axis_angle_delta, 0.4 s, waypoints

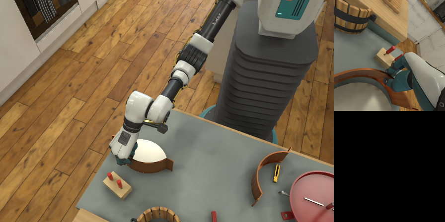R 611 -457 63, 0 -1 -100, 94 -34 0, 0, tips 15 38 124, 22 51 126, 6 50 125, -10 43 56, -22 42 51. Base. Camera 989 -239 940, -57 -13 -81, -22 97 0

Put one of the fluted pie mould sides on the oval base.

position: -1.3 0.3 -0.7; thumb: 0.2 2.1 -0.9; index: -0.2 -1.1 -0.4; middle: -0.1 -0.8 -0.4; ring: 0.0 0.0 0.0; little: 0.1 0.0 0.1
base: 0.0 0.0 0.0
